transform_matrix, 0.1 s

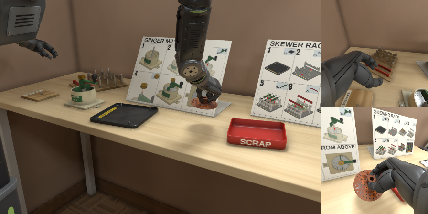R 353 -530 106, 43 25 -87, 50 -87 0, 14, tips 12 25 104, 20 51 106, 5 51 105, -8 34 49, -18 33 45. L 596 195 191, 8 -67 -74, -99 -11 0, 33, tips 13 -17 104, 20 -62 105, 6 -63 105, -8 -34 56, -18 -33 50. Base. Camera -611 -636 417, 91 25 -33, 25 -97 -3
right matrix: 0.754 0.495 0.432 0.353 0.427 -0.869 0.251 -0.530 0.499 -0.004 -0.866 0.106; gripper: 0.014; thumb: 0.012 0.025 0.104; index: 0.020 0.051 0.106; middle: 0.005 0.051 0.105; ring: -0.008 0.034 0.049; little: -0.018 0.033 0.045
left matrix: 0.085 -0.993 0.076 0.596 -0.737 -0.114 -0.666 0.195 0.671 0.000 -0.742 0.191; gripper: 0.033; thumb: 0.013 -0.017 0.104; index: 0.020 -0.062 0.105; middle: 0.006 -0.063 0.105; ring: -0.008 -0.034 0.056; little: -0.018 -0.033 0.050
base: 0.000 0.000 0.000

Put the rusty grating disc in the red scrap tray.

right matrix: 0.809 0.353 0.470 0.335 0.306 -0.936 0.175 -0.596 0.502 0.002 -0.865 0.106; gripper: 0.000; thumb: 0.016 0.042 0.099; index: 0.018 0.041 0.102; middle: 0.005 0.044 0.102; ring: -0.009 0.035 0.048; little: -0.018 0.034 0.044
left matrix: 0.085 -0.993 0.076 0.596 -0.736 -0.114 -0.667 0.195 0.671 0.001 -0.741 0.191; index: 0.020 -0.063 0.105; little: -0.017 -0.032 0.050
